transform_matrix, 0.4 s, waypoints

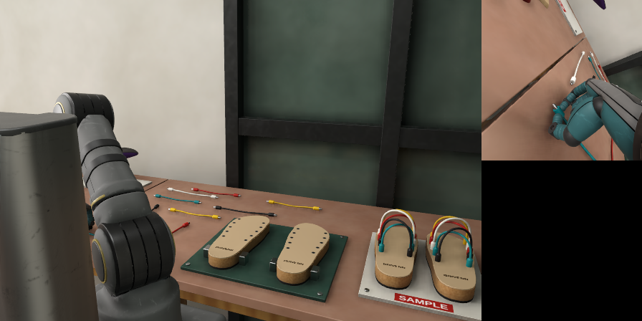R 354 396 -1, -1 -18 -98, 100 -2 0, 2, tips 15 28 90, 15 48 92, 5 38 53. Base. Camera -379 -352 454, 90 36 -26, 38 -93 -1
matrix: 0.014 1.000 -0.006 0.354 0.984 -0.015 -0.176 0.396 -0.176 -0.003 -0.984 -0.001; gripper: 0.002; thumb: 0.015 0.028 0.090; index: 0.015 0.048 0.092; middle: 0.005 0.038 0.053
base: 0.000 0.000 0.000

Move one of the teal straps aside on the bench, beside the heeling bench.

matrix: 0.011 1.000 -0.006 0.354 0.984 -0.012 -0.177 0.397 -0.177 -0.003 -0.984 0.004; gripper: 0.011; thumb: 0.015 0.022 0.090; index: 0.014 0.056 0.091; middle: 0.005 0.037 0.056
